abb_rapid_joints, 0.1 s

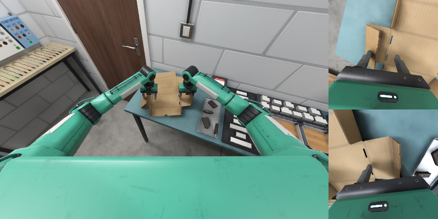R joints 53 25 -60 82 54 -98 46, 644 -160 56, 0 -5 -100, 0 -100 5, 70. L joints 54 19 -61 79 52 -99 50, 643 104 55, -1 6 -100, 1 -100 -6, 70. Torso joints 733. Base. Head 0 56. Camera 127 0 671, 56 0 -83, 0 -100 0
T_ROB_R: MoveAbsJ [53.2,25.1,-59.8,82.0,53.6,-98.0,45.9], vmax, fine, tool0;
T_ROB_R: g_MoveTo 70.1;
T_ROB_L: MoveAbsJ [53.9,18.5,-60.8,78.7,51.6,-99.4,49.6], vmax, fine, tool0;
T_ROB_L: g_MoveTo 69.8;
Set_torso [732.8];
Set_base [0.0,0.0,0.0];
Set_head [-0.1,56.0];

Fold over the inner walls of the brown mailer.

T_ROB_R: MoveAbsJ [52.3,23.1,-59.9,80.6,53.1,-96.4,46.4], vmax, fine, tool0;
T_ROB_R: g_MoveTo 69.7;
T_ROB_L: MoveAbsJ [53.0,16.9,-60.6,77.1,51.4,-97.2,49.5], vmax, fine, tool0;
T_ROB_L: g_MoveTo 69.5;
Set_base [0.0,-0.1,0.0];
Set_head [-0.1,56.1];
